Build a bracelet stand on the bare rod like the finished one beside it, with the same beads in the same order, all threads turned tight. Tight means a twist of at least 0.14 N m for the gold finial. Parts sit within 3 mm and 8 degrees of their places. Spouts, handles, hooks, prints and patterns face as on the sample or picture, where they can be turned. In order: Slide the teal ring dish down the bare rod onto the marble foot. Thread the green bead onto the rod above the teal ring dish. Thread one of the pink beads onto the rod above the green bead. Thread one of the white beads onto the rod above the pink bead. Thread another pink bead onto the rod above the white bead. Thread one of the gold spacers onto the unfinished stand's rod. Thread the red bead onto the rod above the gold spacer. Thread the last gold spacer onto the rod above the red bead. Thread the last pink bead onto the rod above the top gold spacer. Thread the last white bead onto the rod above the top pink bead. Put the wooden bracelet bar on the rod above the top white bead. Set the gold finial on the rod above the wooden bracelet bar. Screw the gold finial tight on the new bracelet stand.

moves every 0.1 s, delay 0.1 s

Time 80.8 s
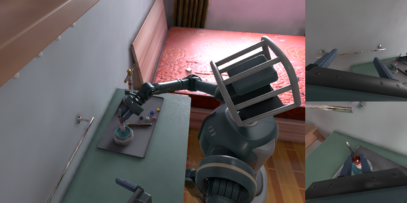C543 R454711440431562462451500587028e558693494 L460655315415513551552516584110e531718273

hold
hold
hold
R506494503
R513489508500501500487
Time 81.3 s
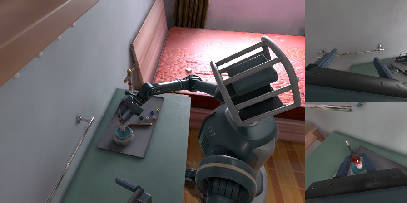C543 R454711440431562462451500587040e558693493 L460655315415513551552516584110e531718273

R521487515501502499500
R525492521501504496500
R526503527501508492500
R526515530501511489500
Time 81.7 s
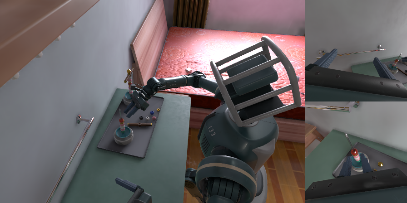C543 R463707447432565465456501590027e565690498 L460655315415513551552516584110e531718273

R526521532502512488500
R525523532502513487500
R525522532502513487500
R526522532502513487500
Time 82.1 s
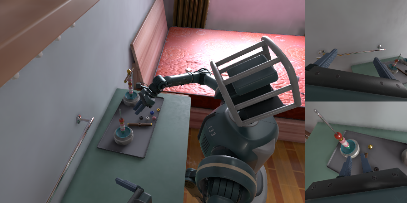C543 R474715460439576479473506596027e574688502 L460655315415513551552516584110e531718273

R526522532502513487500
R526522532502513487500
R526521532502512488500
R527521532502512488500
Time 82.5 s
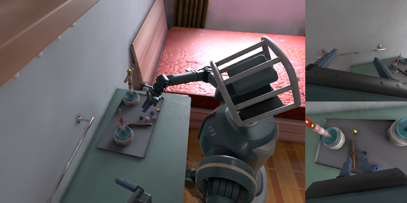C543 R486724474451587491493507600027e582686504 L460655315415513551552516584110e531718273

R527521532502513487500
R526521532502513487500
R526521531501513487500
R526520530501513488500
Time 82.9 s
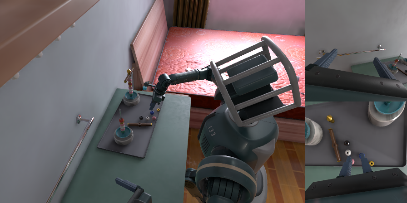C543 R497733487466594500512504599027e588684505 L460655315415513551552516584110e531718273

R522516525502510490500
R516512519502507493500
R509506510501504496500
R503502503
